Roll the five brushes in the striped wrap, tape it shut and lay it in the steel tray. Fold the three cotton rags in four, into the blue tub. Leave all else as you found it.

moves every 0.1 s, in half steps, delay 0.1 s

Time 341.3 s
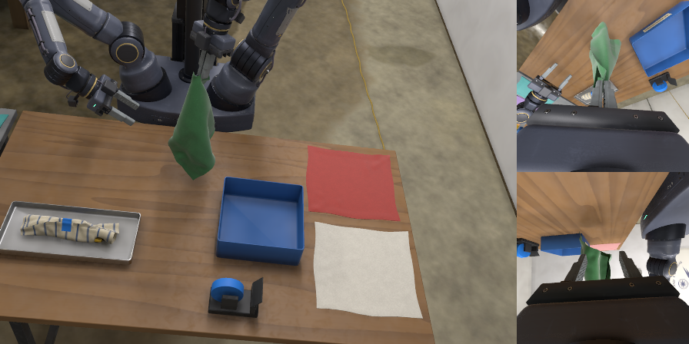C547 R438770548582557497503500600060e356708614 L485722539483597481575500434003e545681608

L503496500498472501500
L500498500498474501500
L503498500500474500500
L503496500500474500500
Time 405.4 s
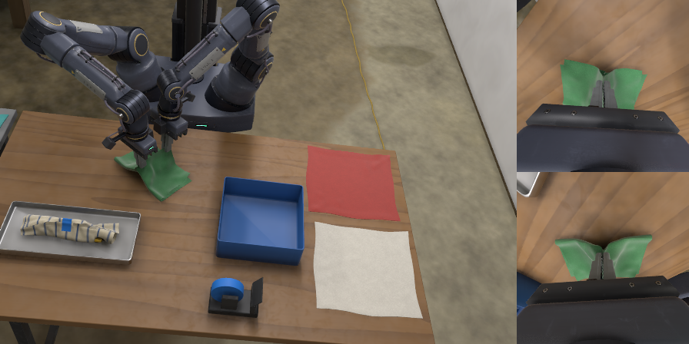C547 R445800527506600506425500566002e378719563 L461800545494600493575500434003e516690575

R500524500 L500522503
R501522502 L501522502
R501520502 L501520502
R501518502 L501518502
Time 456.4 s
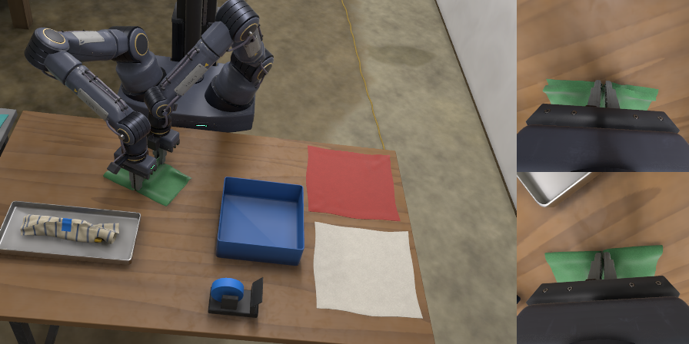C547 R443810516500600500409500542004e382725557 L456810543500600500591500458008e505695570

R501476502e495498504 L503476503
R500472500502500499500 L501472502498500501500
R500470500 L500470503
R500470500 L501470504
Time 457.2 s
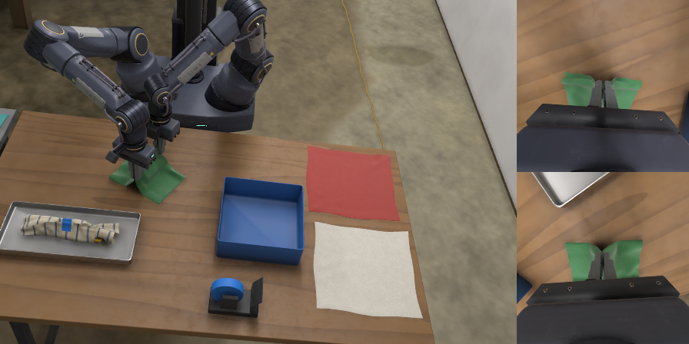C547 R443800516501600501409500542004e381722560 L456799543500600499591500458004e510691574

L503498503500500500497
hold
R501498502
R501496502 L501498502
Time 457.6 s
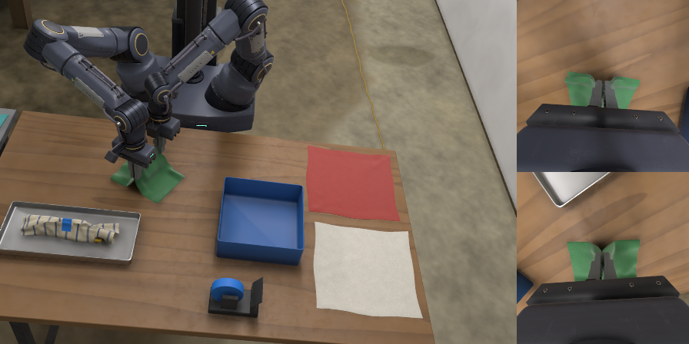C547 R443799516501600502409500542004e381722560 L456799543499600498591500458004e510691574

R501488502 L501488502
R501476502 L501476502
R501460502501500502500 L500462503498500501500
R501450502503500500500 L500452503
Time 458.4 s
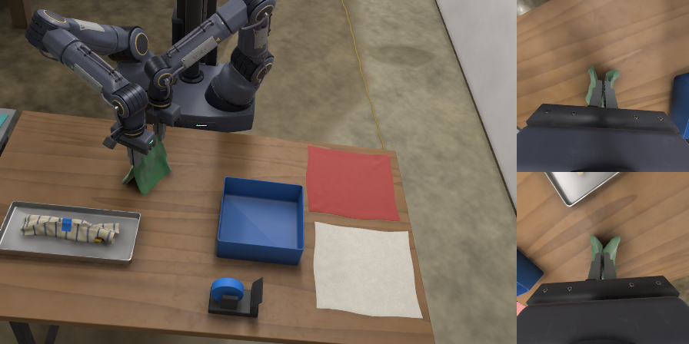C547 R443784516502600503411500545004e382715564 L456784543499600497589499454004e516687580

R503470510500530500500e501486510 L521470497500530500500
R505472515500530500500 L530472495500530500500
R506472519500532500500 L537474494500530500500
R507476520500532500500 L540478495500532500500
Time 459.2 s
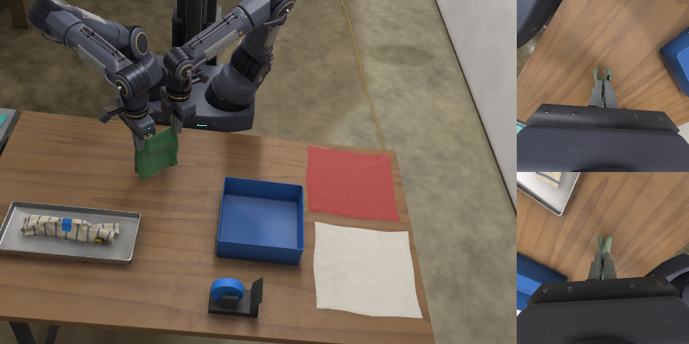C547 R445775523502600502441500581004e384707570 L470775540497600498559500419004e530685584

R512494527500530500500 L530496493500530500500
R515496530500530500500 L530496493500530500500
R517496530500530500500 L529496491500530500500
R517496530500530500500e503488510 L529496491499530498500
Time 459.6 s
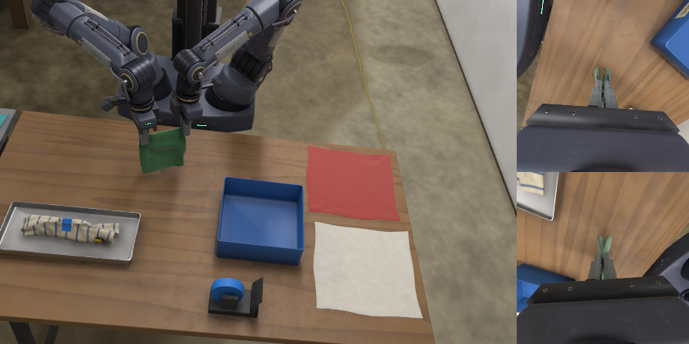C547 R448775528503600501461500592004e385702574 L476775538497600499539500408004e534685585

R517496530500530500500 L529498491499530498500
R516498528502530499500 L525498492500530500500
R516498525502532499500 L522498495500532500500
R514498522500532500500 L517498496500532500500
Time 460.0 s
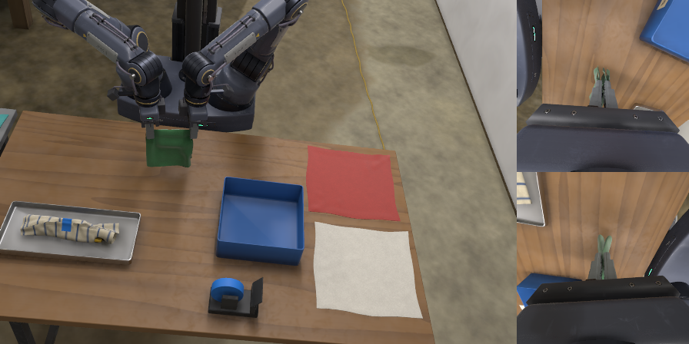C547 R452774534504600501484500599004e386699577 L482774536497600499516500401004e538686585

R509498516500530500500 L513498497500530500500
R505498512500528500500 L509498498500528500500
R502498506500516500500 L504498499500518500500
R500498503500506500500
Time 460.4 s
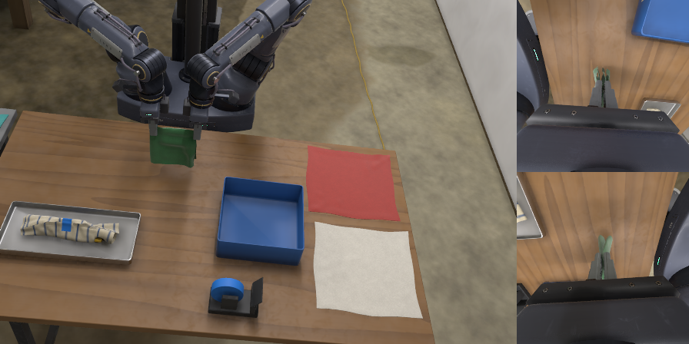C547 R453774536503600500502500600004e388697579 L484774535496600500497500400004e539686585

hold
hold
hold
hold
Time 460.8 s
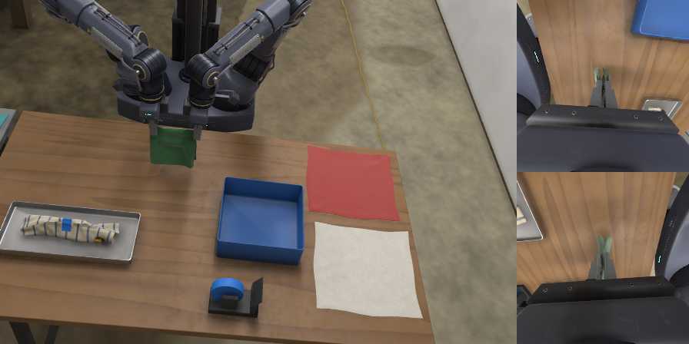C547 R453774536504600500503500600004e388697579 L484774535496600500497500400004e539686585

hold
B500502500
B500509500
L503500503 B501522500
B501534500
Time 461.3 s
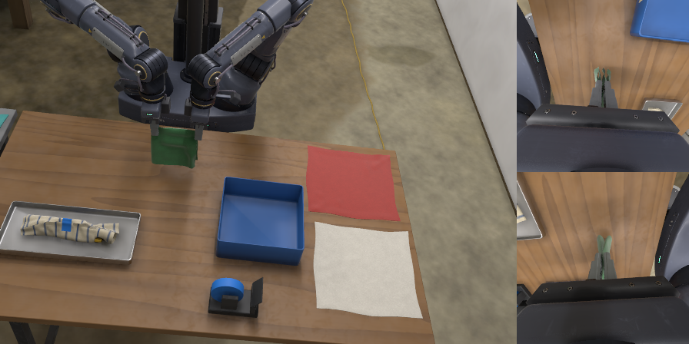C547 R457774536504600500503500600004e392697578 L487774535497600500497500400004e544686585

B501545500
R504498502 B501552500
B502558499
B502563499
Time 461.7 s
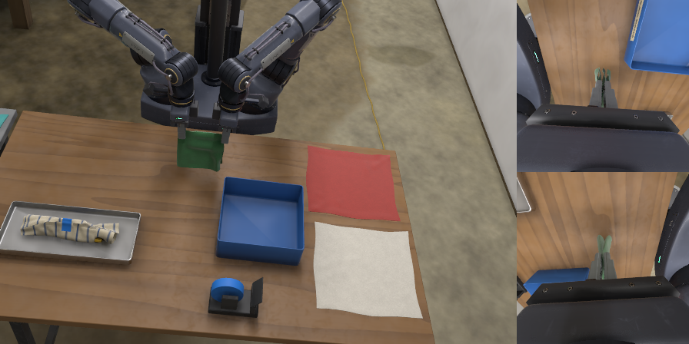C547 R479774535504600500503500600004e415697577 L510774534497600500497500400004e566686583

B502563500
B502561500
B502557500
B501548500
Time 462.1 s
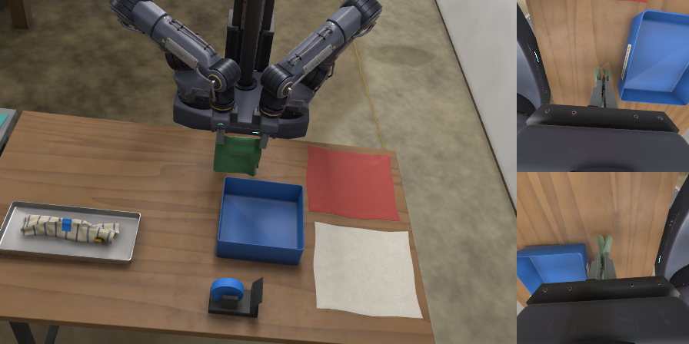C547 R507774533503600500503500600004e441697575 L537774532496600500497500400004e592686582

B501539500
B501527500
B500515500
hold
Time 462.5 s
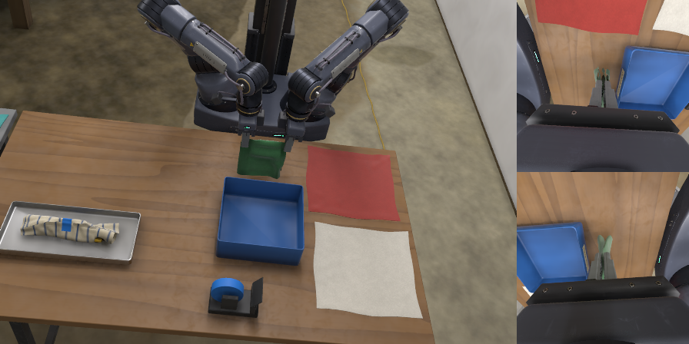C547 R519774532503600500503500600004e454697575 L550774531496600500497500400004e605686581

hold
hold
hold
hold
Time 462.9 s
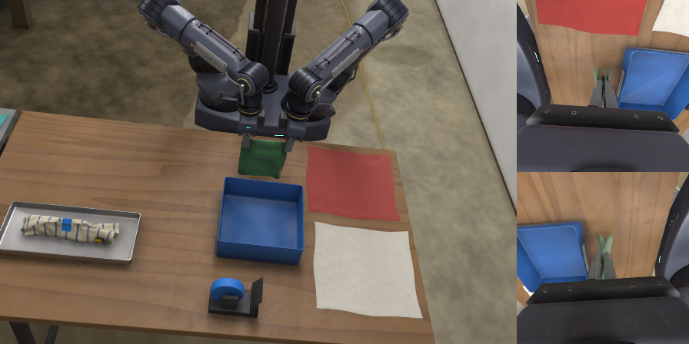C547 R519774532504600500503500600004e454697575 L549774531496600500497500400004e605686581

hold
hold
hold
hold
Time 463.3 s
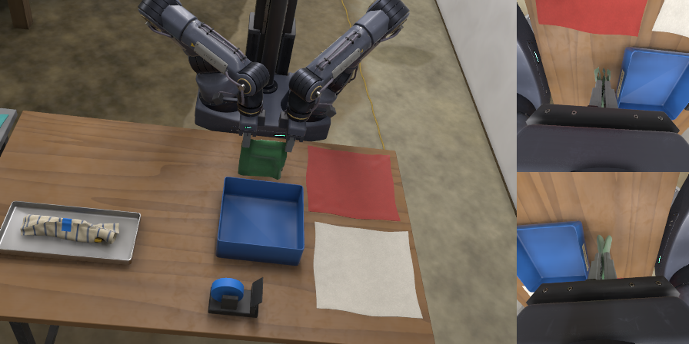C547 R519774532504600500503500600004e454697575 L549774531496600500497500400004e605686581

hold
hold
R500500487 L500500487
R500502469 L500502469
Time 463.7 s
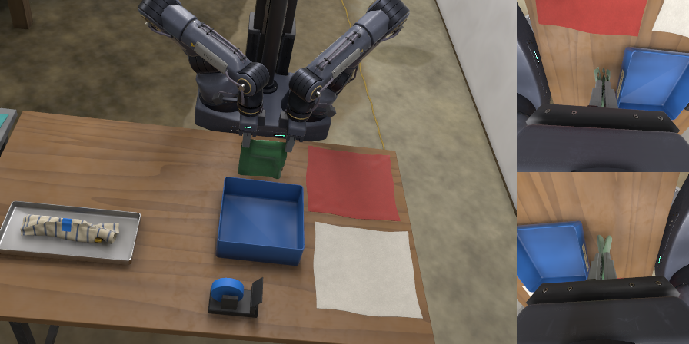C547 R519774531504600500503500600004e454698574 L549774530496600500497500400004e605687580

R501504446 L500504445
R501504433 L500504432
R500506426 L499506428
R500508429 L499508430
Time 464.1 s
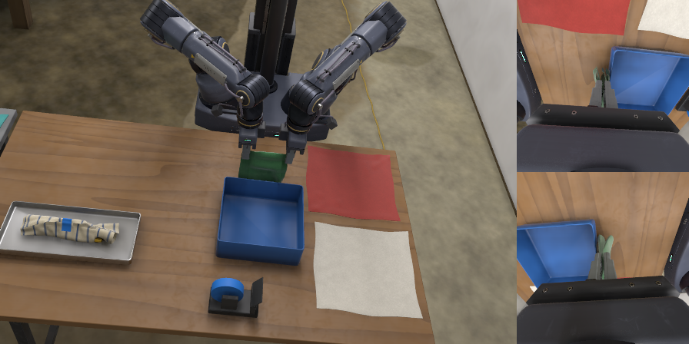C547 R519776517504600501503499600004e457703565 L549776516497600500497500400004e601691571

R498510439 L498510439500500500500
R498512449500500500500 L498514449503500500500
R498518452503502500500 L498518452503500500500
R498522454504500499500 L500522453503500500500
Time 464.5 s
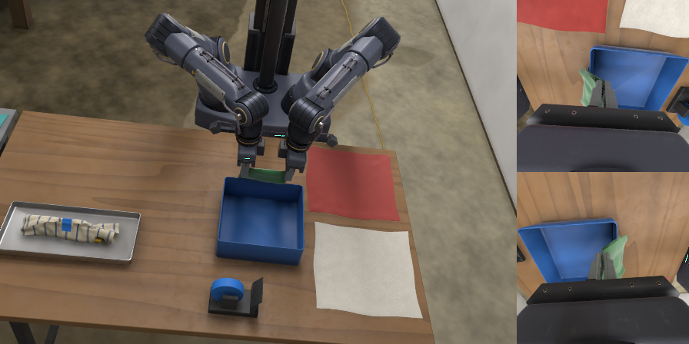C547 R518779505504600502503498600004e461709558 L549779504496600502497502400004e598697561

R499524459504500499500e514540464 L499522459503500500500
R500524463503500500500 L500524463504500499500
R500524469503500500500 L500524469504500499500
R498524473503500500500 L498524473503500500500
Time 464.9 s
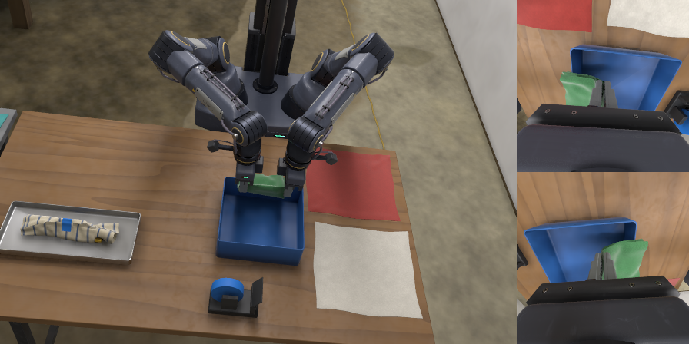C547 R518784496504600506503494600004e464717551 L549784495497600506497506400004e594704553

R499526477503500500500 L499526477
R500526479 L500526479503500500500
R500526479503500500500 L499526480
R500526482 L499526480503500500500
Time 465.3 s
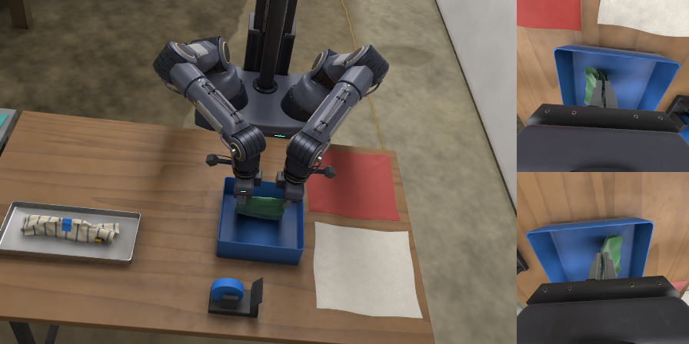C547 R518790491504600508503492600004e467722547 L548790490497600508497508400004e592710548

R499526483 L500528482
R499526483500500500500 L500528484
R499528483 L500528484
R500528484503500500500 L500526484501502502500
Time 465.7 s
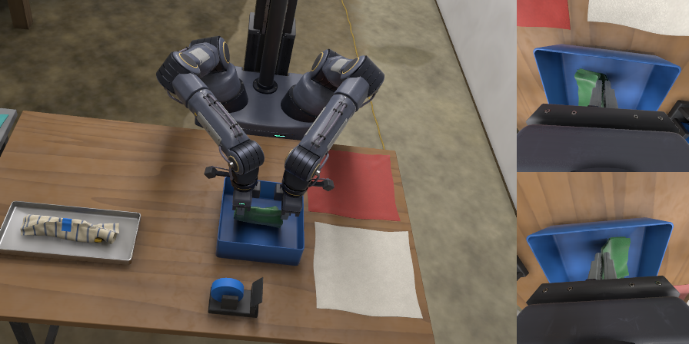C547 R518797487504600509503491600004e469727544 L548797486497600509497509400004e590716545

R500524484 L500524484503502500500
R500522484 L500522484
R500522484 L498520486
R498520486 L500520484
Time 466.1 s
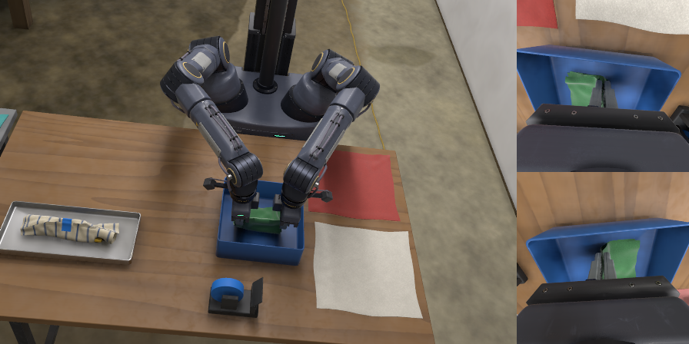C547 R518802483504599510503490599004e472732541 L548802482497599510496510401004e588721541

R500518487 L500520484
R501516486 L500518487
R501512489 L499512490
R499508493 L499506493
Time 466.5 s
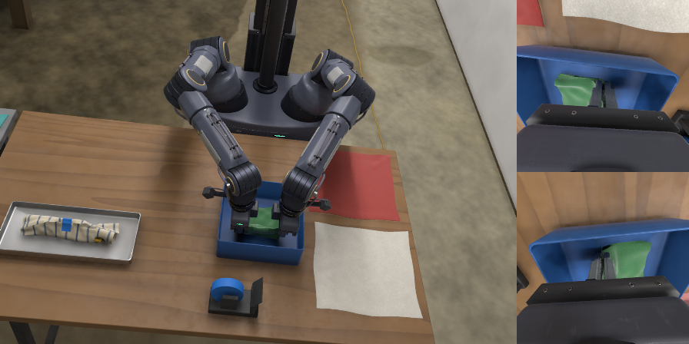C547 R518806479504599510503490599004e475735539 L548806478497599510496510401004e586726539

L500502497
L501500502
hold
hold
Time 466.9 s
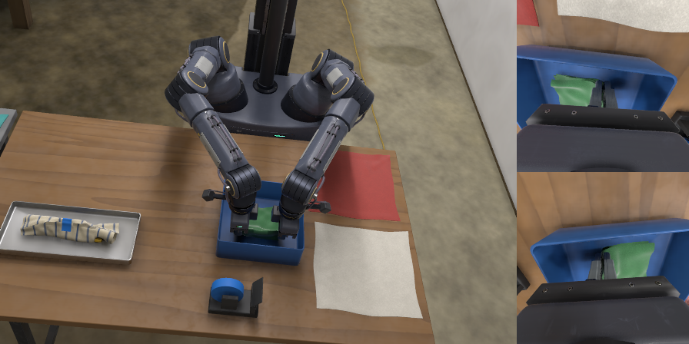C547 R518807479504599510503490599004e475736539 L548807478497599510496510401004e586726539

hold
R500498500500500500514 L500498500500500500515
R500498497500500500516 L499498496500500500516
R499498493 L499498493
R499496490 L501498492
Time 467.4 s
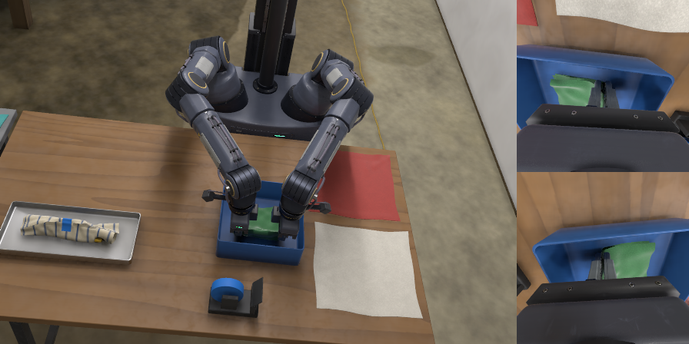C547 R518806477504599510503490599009e476736539 L548806476497599510496510401020e585727538

R501494489 L499494490497500500500
R501492489497500500500 L499492490
R499490490494500500500 L500488487496500501500
R498488488493500501500 L500488487494500500500
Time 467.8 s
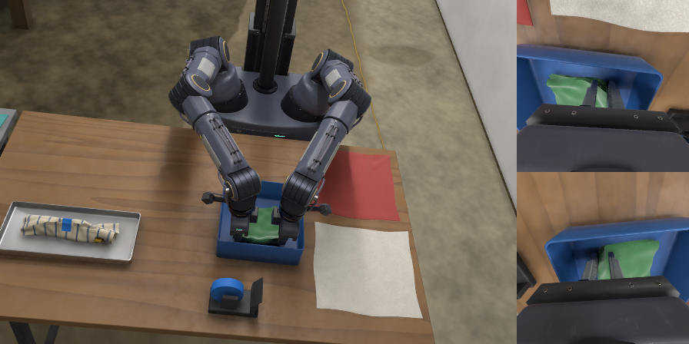C547 R518805475504600508503492600020e478737539 L548805474496600509496508400020e584729538

R500490487493500501500 L500490487494500500500
R500492484493502501500 L500492484493498501500
R500494484494502500500 L500494484493498501500
R500492487494500500500 L500490487493500501500
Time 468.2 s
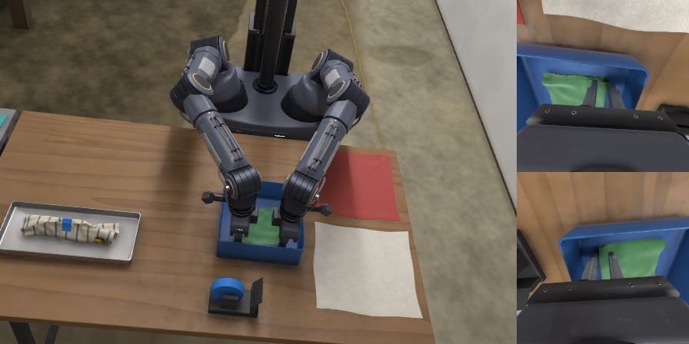C547 R518804471504600504503496600020e479737538 L548804470496600504497504400020e583729538

R499484496494500500500 L499484496494500500500
R500472503496500501500 L501474502
R500462506 L501464504497500500500
R501456507497500500505e494486505 L501456510497500500505
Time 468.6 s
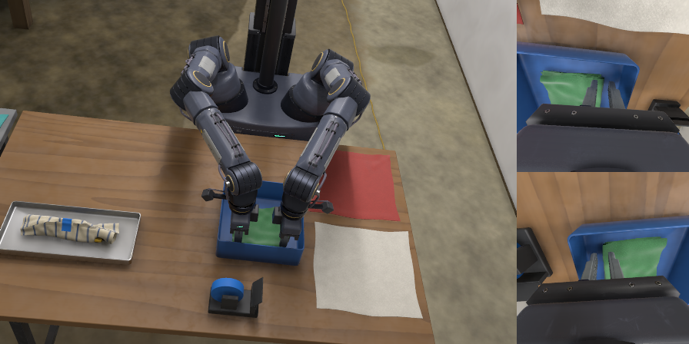C547 R517798471503600501503499600020e479734540 L548798469497600501497500400020e583726539

R502450524 L501448526
R501440541500500500510 L501440541500500500510
R502444548500500500500 L500446547
R501456544 L501456544
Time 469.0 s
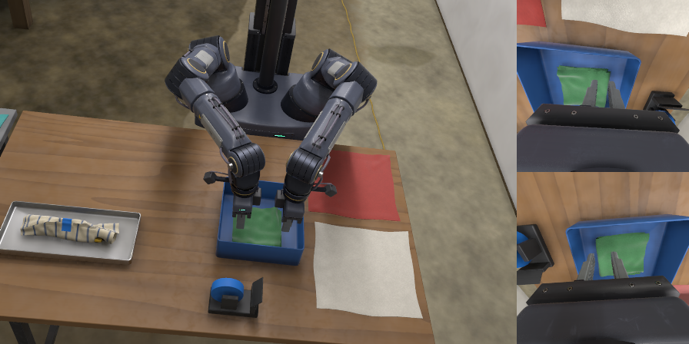C547 R518787478503600499503500600030e473725544 L548787477497600500497500400030e587715545

R499478527 L502476527
L502490512
R500498503
hold
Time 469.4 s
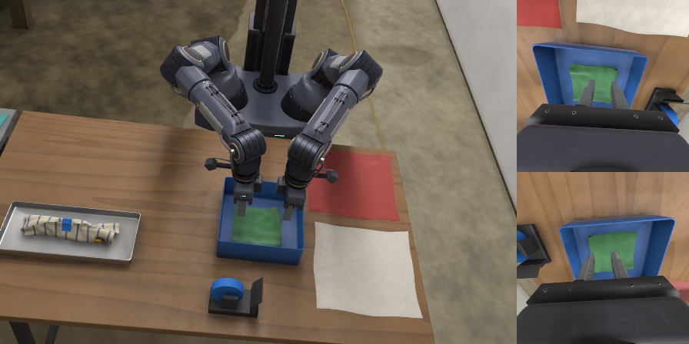C547 R518784481504600500503500600030e471722546 L548784480497600500497500400030e589712547

hold
hold
R508496512 L513496510
R515492524500500503503 L527492519499500498503
R528486542 L547486531
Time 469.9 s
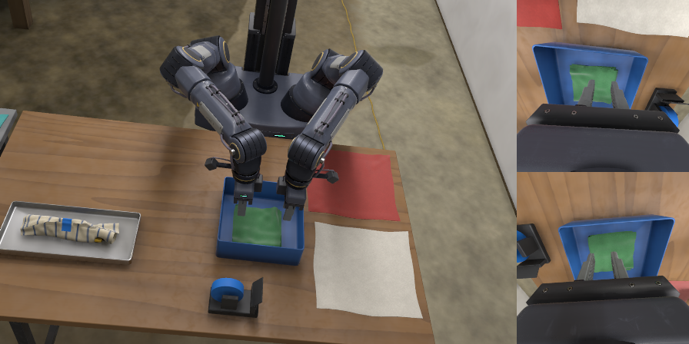C547 R519784482503600500503500600030e471720547 L550784481497600500497500400030e591710549

R538484557500500503500 L563484543500500497500
R546482569 L578482552
R548484572501500502500 L582484556500502497500
R545486572e506478513 L580486558
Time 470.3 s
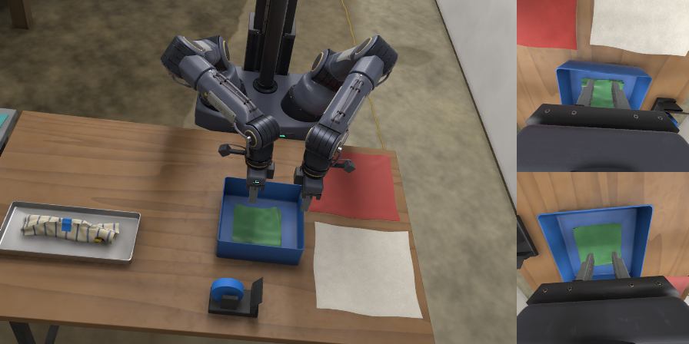C547 R527781495501600500503500600033e471713551 L564781490499600500497500400033e603700559

R544490567500500503500e506484510 L576490556500500497500
R539496561e511486509 L571494553
R538498557 L567498551
R540500556 L565502552
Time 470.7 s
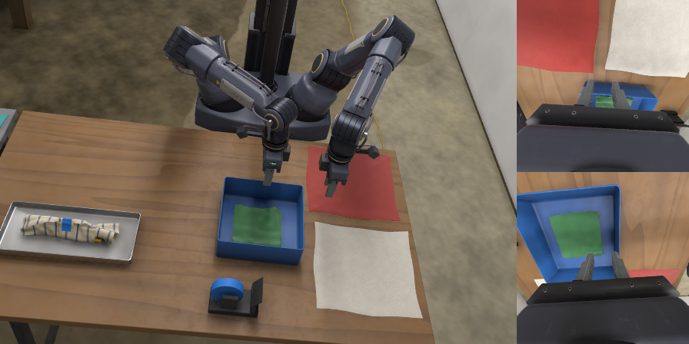C547 R537779509500600499503501600033e473709554 L581779502500600499497499400033e612694572

R538502554 L567502554
R538504554 L568504552
R537506553 L567504554
R538508554 L569506557
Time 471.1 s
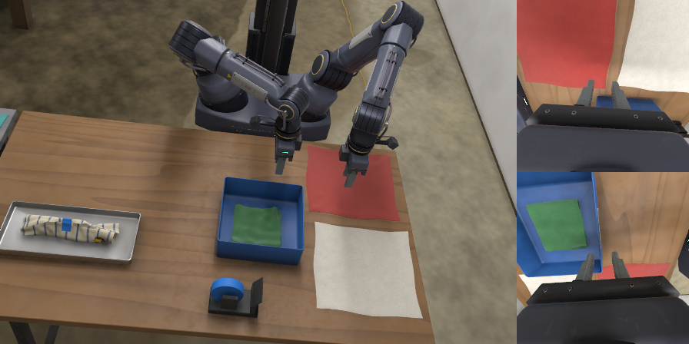C547 R545780520500600500503500600033e477707555 L596780513500600500497500400033e618689584

R537506553 L568506555
R537508553 L566508556
R537510555 L564510556
R535512554e523500496 L559510557
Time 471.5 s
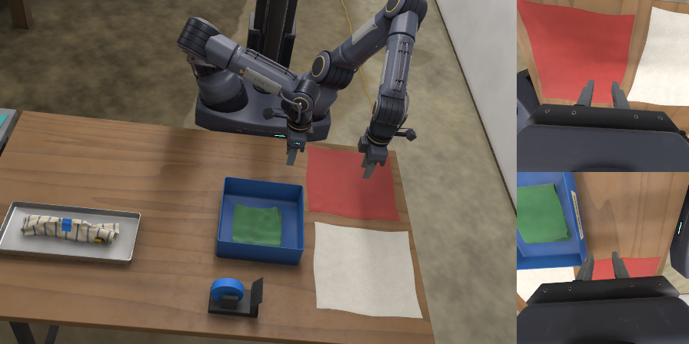C547 R554782532500600499503501600033e482705556 L611782525500600500497500400033e620686596

R535512554 L559512560
R534514555 L555512558
R534514555 L552514561
R533514554 L548514562
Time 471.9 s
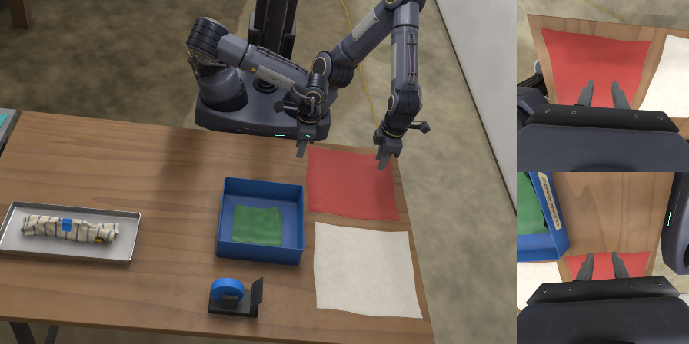C547 R562785543500600500503500600033e489704556 L624785538500600500497500400033e620684605

R532518557 L543516563
R533528564 L541526570
R536538570 L539538577
R537548574e553514497 L537548581
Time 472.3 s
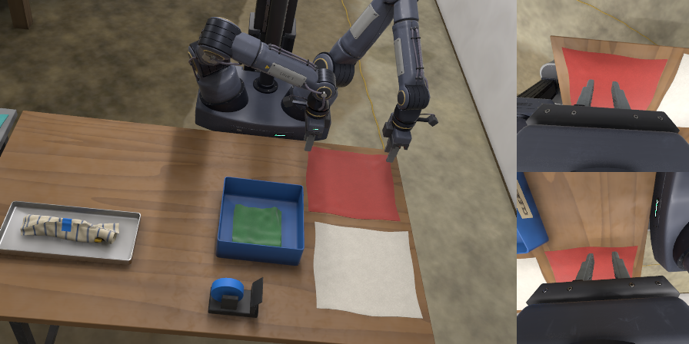C547 R569791556499600500503500600033e498704558 L633791552500600500497500400033e617682612

R533554569 L532552578
R525548557 L525548566
R517532538 L515532545
R508516522 L507516523
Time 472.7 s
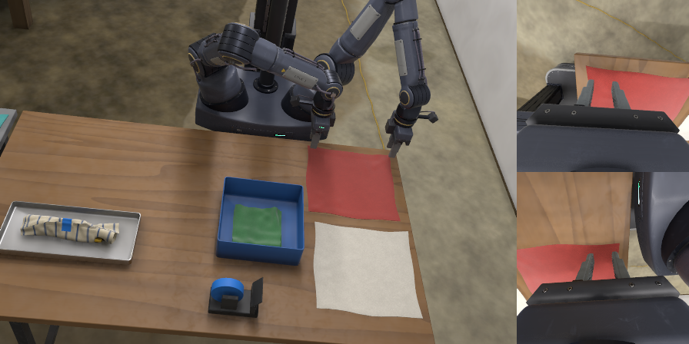C547 R576801569499600500503501600033e508707558 L640802567500600500497500400033e618682612

hold
L500498503
hold
hold
hold
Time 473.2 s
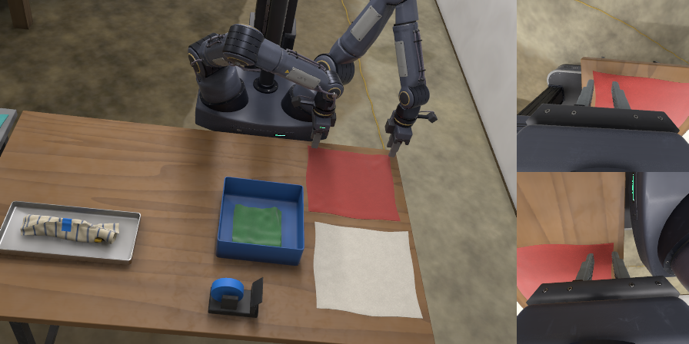C547 R577803571500600500503500600033e509708558 L641803569500600500497500400033e618683612

L497498500
R497498500 L496498501
hold
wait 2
R497512503 L498510501
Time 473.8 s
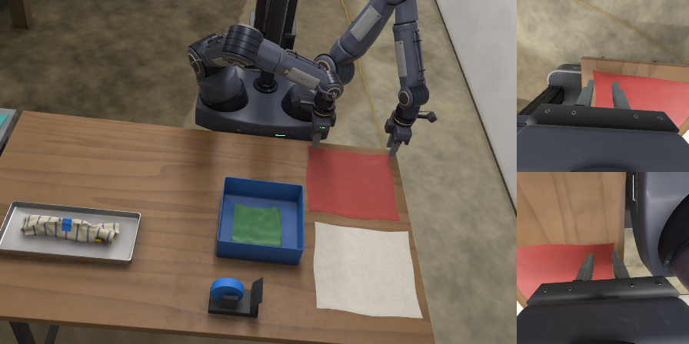C547 R577803571500600500503500600033e509707558 L640803569500600500497500400033e618683612

R495524504 L498524501
R495534504 L497534503
R494534502 L497534503
R497528503 L497526503
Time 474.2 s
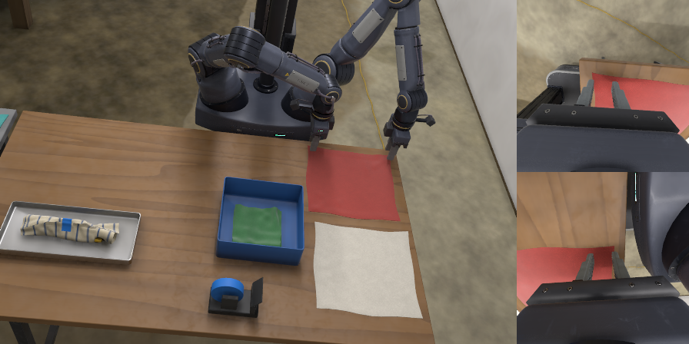C547 R576808571500600500503500600033e511710557 L640809569500600500497500400033e622685607

R497518503 L497516503
R498510501 L498510501
R498506501 L498506501
hold
